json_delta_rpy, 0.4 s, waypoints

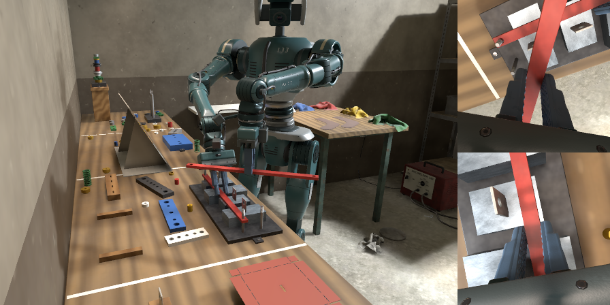R 604 104 912, 28 38 -88, 81 -58 0, 18. L 649 225 1023, 0 0 -100, -94 -33 0, 18. Base. Camera 1417 662 1344, -80 -52 -30, -55 83 1

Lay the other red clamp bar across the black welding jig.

{"right": {"grip": 0.36}, "left": {"position": {"x": -0.4, "y": -0.2, "z": 1.7}, "grip": 0.00}, "base": {"forward": -0.1, "left": -0.2, "turn_left": 0.0}}
